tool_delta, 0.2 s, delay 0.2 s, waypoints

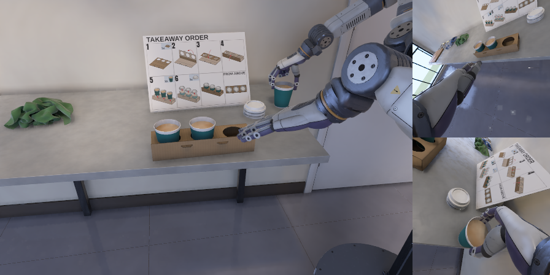R 316 432 1099, 0 100 0, -98 0 20, 71, tips 15 4 125, 24 90 125, 6 89 125, -10 40 58, -21 40 53. L 166 326 459, 0 100 0, 76 0 -65, 31, tips 56 -104 75, 27 -144 96, 5 -156 100, -18 -144 98, -40 -123 85. Base. Camera 1279, 0 52 85, 100 0 0

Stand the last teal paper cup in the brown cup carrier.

R502501453500500500485t500512500i499492500m500493499r500501498l500501498 L500500500500500500499t499500500i500500500m500500500l500500500 B500500500
